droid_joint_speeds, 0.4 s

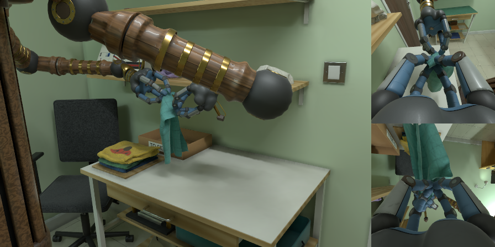R joints 66 66 -96 107 120 -64 -116, 575 -108 330, -16 85 -50, -76 22 62, 5, tips 0 -14 174, 11 1 172, 1 11 172, -9 -4 172. L joints 56 71 -103 113 -54 34 -115, 593 -31 374, 0 -94 -34, -76 -22 61, 10, tips 0 17 176, 13 2 175, -1 -12 175, -11 0 173. Torso joints 452. Base. Camera -358 -874 617, 76 59 -28, 61 -79 -4

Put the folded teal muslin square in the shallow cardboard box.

[0.10, 0.09, -0.05, 0.24, -0.27, 0.34, 0.30, 1.00, 0.000, 0.000, 0.000, 0.000, 0.000, 0.000, 0.000, 0.000, 0.000, 0.000, 0.000, 0.000, 0.04, 0.30, -0.27, 0.27, -0.24, -0.73, 0.48, 1.00, 0.000, 0.000, 0.000, -0.003, 0.000, 0.000, 0.000, 0.003, -0.001, 0.000, 0.000, 0.000, -0.002, 0.000, 0.000, 0.000]
